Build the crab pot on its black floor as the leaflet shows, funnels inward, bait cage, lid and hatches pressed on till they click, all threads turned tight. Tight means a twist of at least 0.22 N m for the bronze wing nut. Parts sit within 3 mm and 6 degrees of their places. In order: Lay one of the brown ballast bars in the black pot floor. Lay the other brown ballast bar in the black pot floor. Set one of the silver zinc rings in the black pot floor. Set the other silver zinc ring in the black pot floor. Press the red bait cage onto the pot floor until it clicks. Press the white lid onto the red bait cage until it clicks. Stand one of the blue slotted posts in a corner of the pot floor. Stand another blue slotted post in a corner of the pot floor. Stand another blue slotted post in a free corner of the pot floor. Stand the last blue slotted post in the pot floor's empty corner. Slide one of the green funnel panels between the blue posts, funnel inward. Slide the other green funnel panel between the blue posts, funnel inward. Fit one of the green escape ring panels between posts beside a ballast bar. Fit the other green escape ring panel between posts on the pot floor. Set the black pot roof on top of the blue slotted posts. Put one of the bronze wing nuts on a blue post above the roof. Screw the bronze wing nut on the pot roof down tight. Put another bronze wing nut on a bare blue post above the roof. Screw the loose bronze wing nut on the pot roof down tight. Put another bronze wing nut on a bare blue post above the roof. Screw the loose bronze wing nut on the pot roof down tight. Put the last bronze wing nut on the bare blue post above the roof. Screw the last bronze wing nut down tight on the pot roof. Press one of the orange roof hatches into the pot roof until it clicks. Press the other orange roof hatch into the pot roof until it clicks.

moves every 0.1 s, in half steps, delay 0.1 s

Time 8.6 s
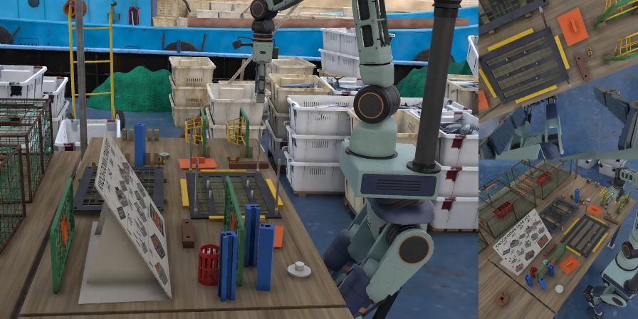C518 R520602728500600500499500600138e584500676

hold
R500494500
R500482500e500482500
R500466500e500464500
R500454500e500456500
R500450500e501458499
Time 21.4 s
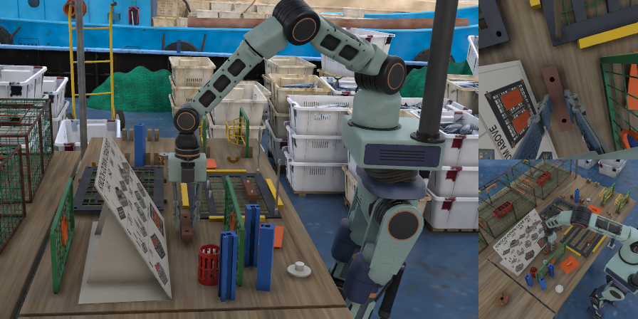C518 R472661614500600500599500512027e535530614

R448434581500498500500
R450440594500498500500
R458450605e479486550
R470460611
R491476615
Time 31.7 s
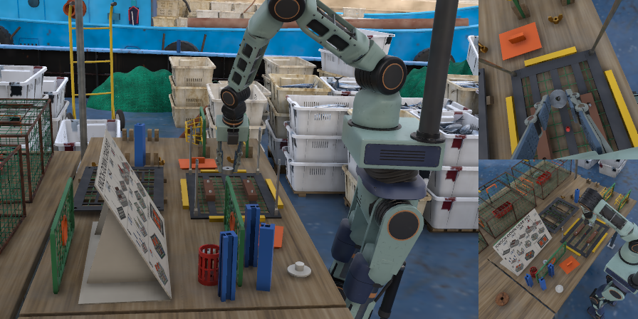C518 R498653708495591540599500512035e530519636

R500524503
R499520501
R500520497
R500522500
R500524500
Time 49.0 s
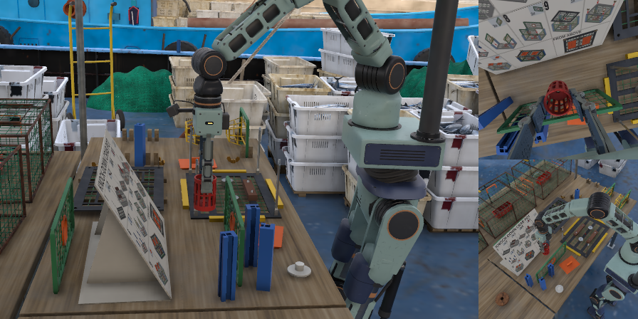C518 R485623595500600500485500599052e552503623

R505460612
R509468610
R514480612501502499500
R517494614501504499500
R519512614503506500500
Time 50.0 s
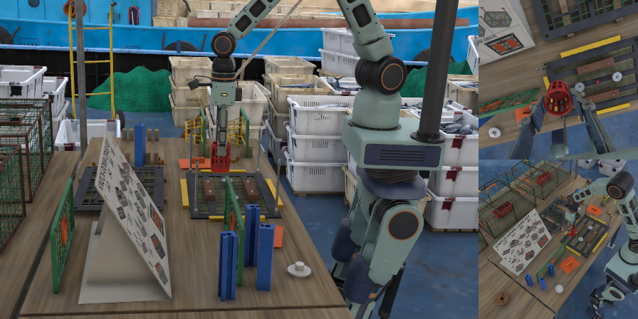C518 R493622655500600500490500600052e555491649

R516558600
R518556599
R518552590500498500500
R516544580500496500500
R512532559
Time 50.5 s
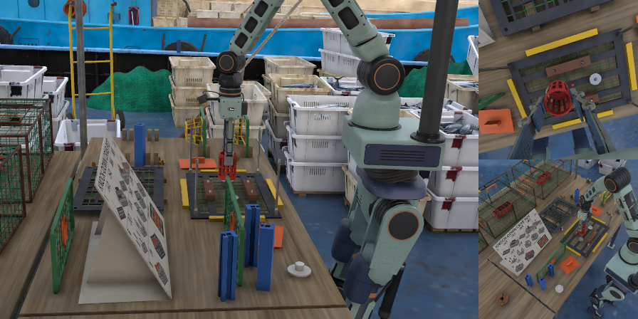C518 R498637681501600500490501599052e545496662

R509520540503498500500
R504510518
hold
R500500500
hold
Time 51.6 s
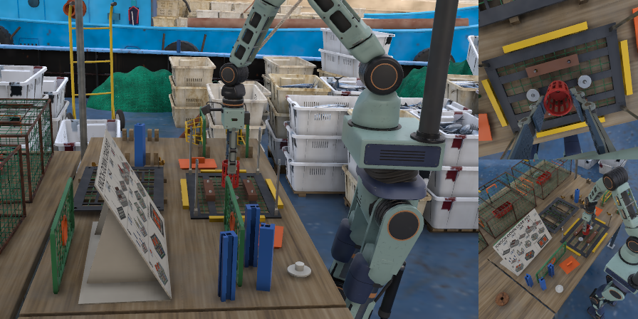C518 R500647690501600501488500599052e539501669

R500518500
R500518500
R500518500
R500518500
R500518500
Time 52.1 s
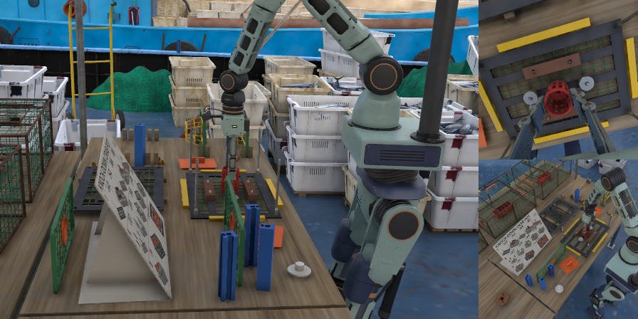C518 R500652690501600501488499599052e536504670

R500524500
R501530499
R501530499
hold
hold
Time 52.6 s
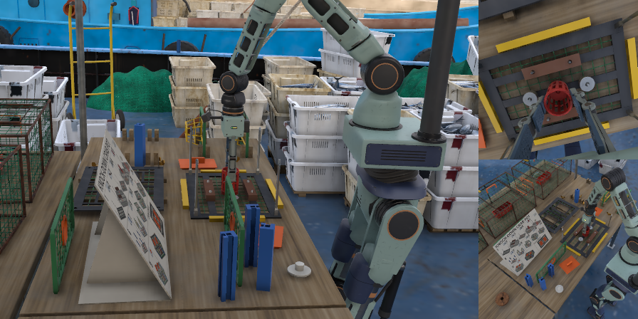C518 R500653691500600500488500599052e535505671

R501522499
R501512499
R501504499
R501498499
R501496499
hold
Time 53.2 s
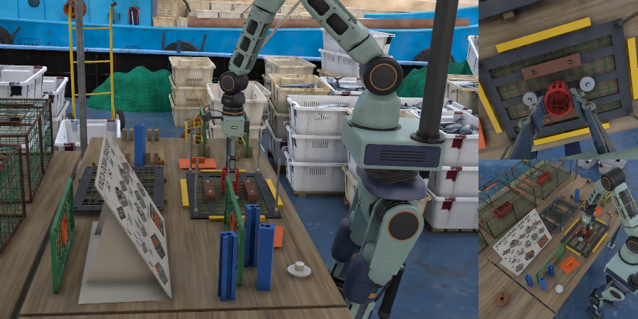C518 R500653691500600500488500599052e536505671

hold
R501498499500500500513
R501496499
R500478500
R501460496
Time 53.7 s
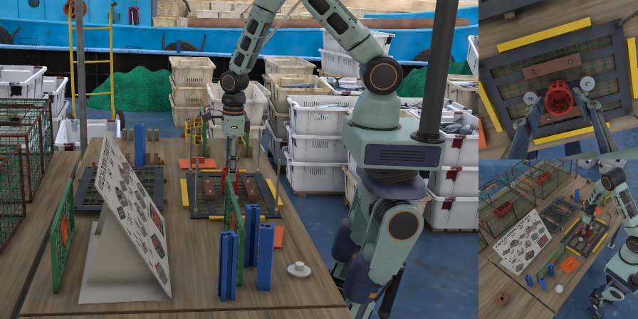C518 R500651690500600500488500599065e537503670

R510450470
R521450442
R532464411
R536480392500500500471
R540490385e535482430
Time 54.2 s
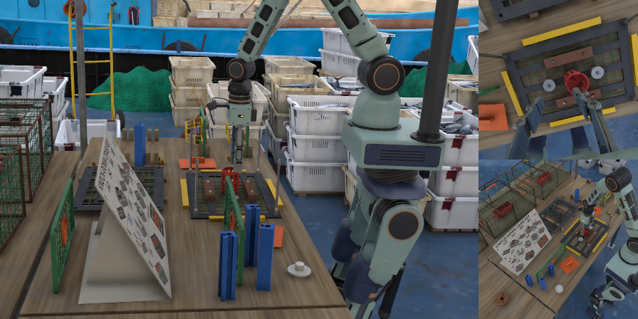C518 R506640673500600501488499599065e548494659

R541496384e533488432
R543504382
R543508382
R541512384
R540514385
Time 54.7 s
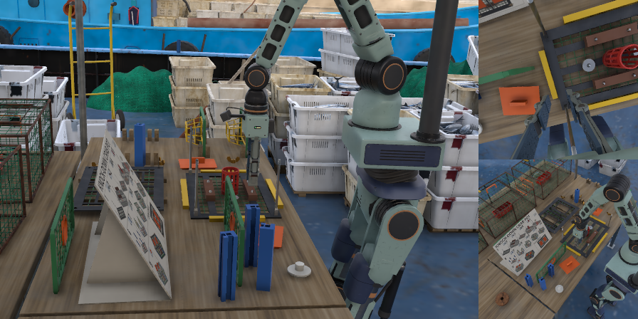C518 R516640644500600501488499599036e555492644

R540516382
R540514382499498499500
R539514384
R540512382
R540512382
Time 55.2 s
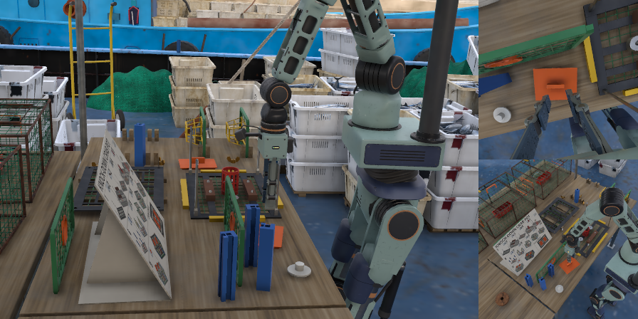C518 R526644612500600501487499599036e563495626

R540510382
R541510384
R541510387
R540510394e542530446
R535510405
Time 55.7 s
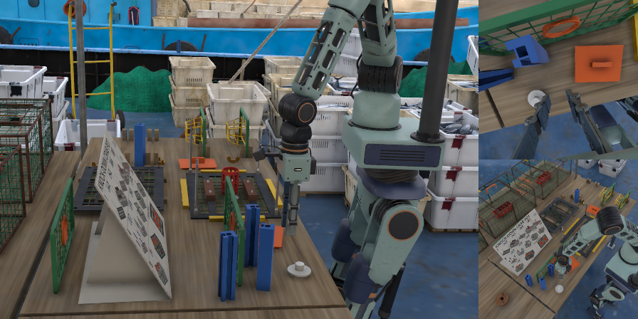C518 R538648578500600501488499599036e576503606

R526508430
R518506453
R508504477
hold
hold
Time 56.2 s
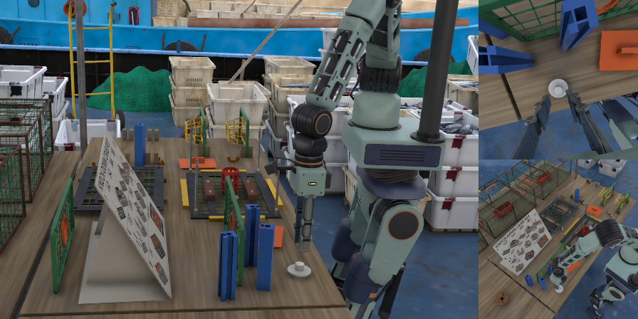C518 R542649567500600501487499599036e580507600

hold
R500518500
R500538500500502500500
R499552501
R500556500
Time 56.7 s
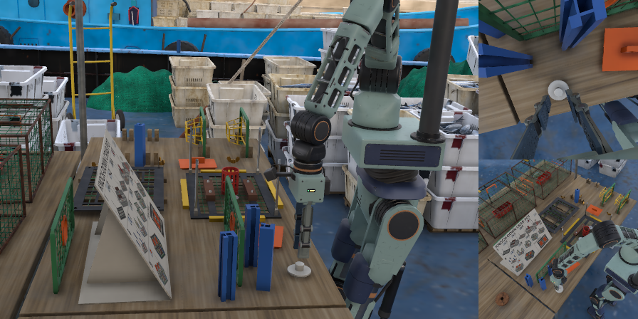C518 R542654567500600501488499599036e578510599

R501548501
R500534500499500501464
R500516500
R500506500
hold
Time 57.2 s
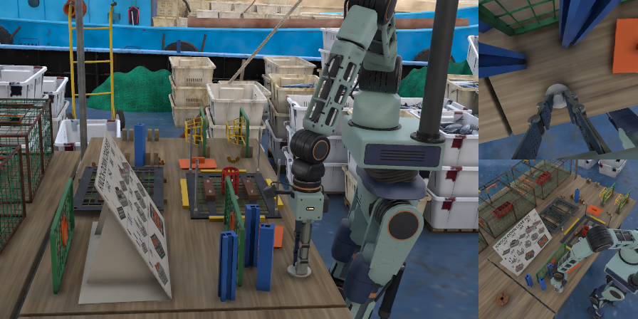C518 R542664567500600500488500599020e575517595

hold
hold
hold
R496484507
R493468518
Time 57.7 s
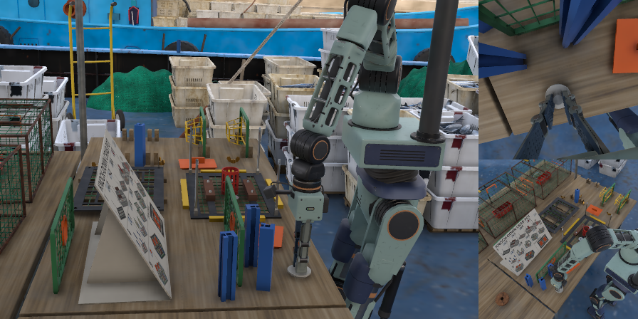C518 R542664567500600500488500599019e575517595

R482460550
R472464579501498499500
R464466599
R461466608
R461466611
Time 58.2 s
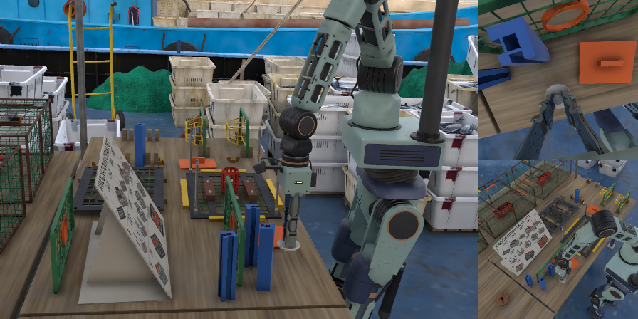C518 R536654586500600500487500599019e570506606

R463470609
R461472611
R460472612
R461474613
R461476613
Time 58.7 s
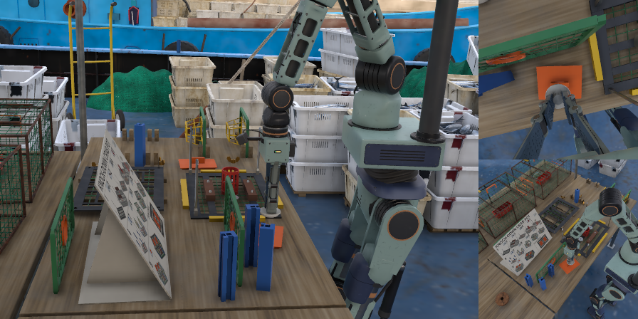C518 R525645616500600500487500599019e561496626

R461478611e485484558
R461478613e486486557
R461480613500502500500e485490558
R461482613e482494558
R460484612e482498555
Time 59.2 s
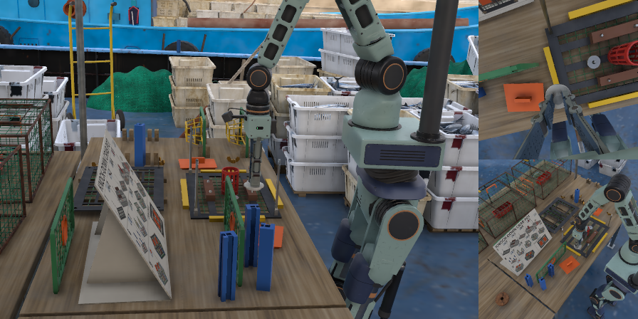C518 R515639650501600499488501599019e555491647

R460486615e481502554
R460492615e476506553
R461498611e472512551
R461506602e468518550
R464510591
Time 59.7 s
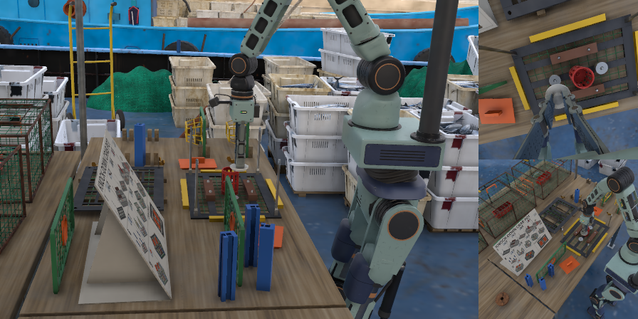C518 R505637677501600499488501599019e550493659

R474510567
R482508544
R492506520
hold
R501500499501500501500
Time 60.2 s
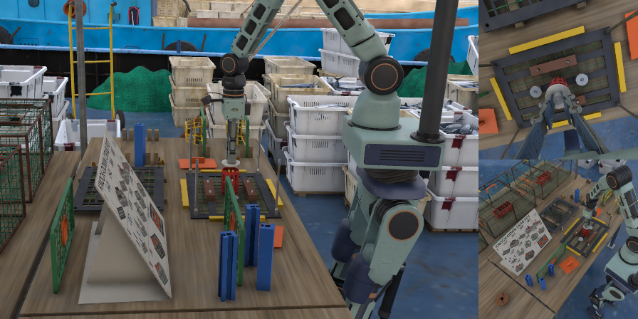C518 R500639691501600500488501599019e544497668

hold
hold
R499508501501500499500
R496516501
R497520500
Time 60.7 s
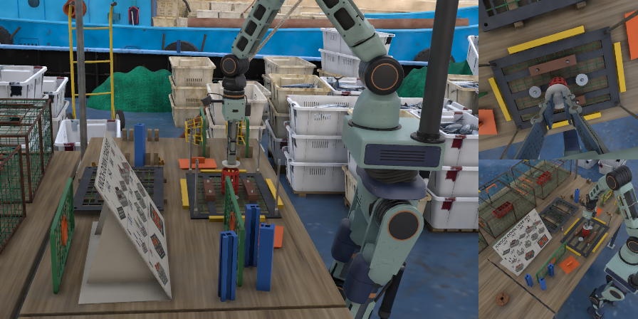C518 R500641691501600501488499599019e543498667

R500518500
R501516501
R500516500
R499518499
R500522500
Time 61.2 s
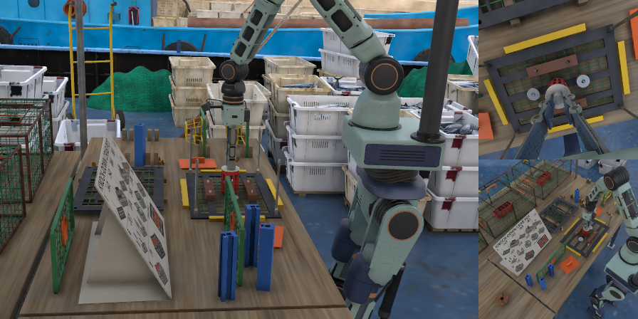C518 R500644691500600501488499599019e540500668

R500530500
R499534501
R497536500
hold
hold
R499524501
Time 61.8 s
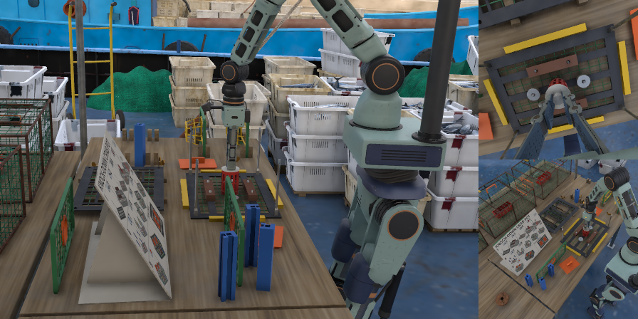C518 R500645691500600500488500599019e540500669

R499514501
R499506501
R497498500
R497496500
hold
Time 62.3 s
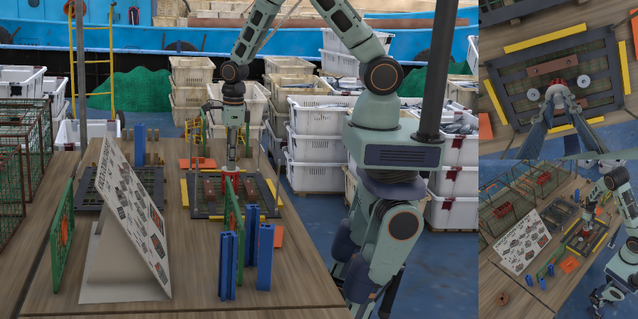C518 R500645691501600500488500599019e541500669

hold
R499498501500500497514
R497496500
R497480500
R501462493
R505450463500500500500
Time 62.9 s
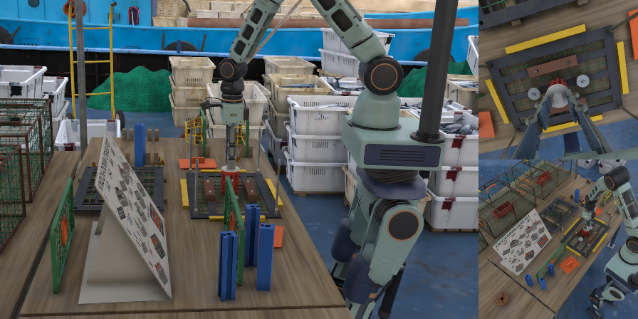C518 R499642691502600500488500599033e541499668

R511448429500500500513
R513456404500498500500
R513464390
R515472382
R517478382
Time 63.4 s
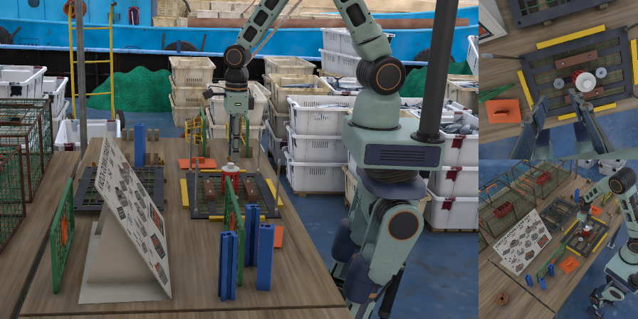C518 R503629665501600501487499599046e555490655

R516484381500498500500
R516488381
R515492380499498499500e521500450
R513492381e518504450
R513492381499498501500
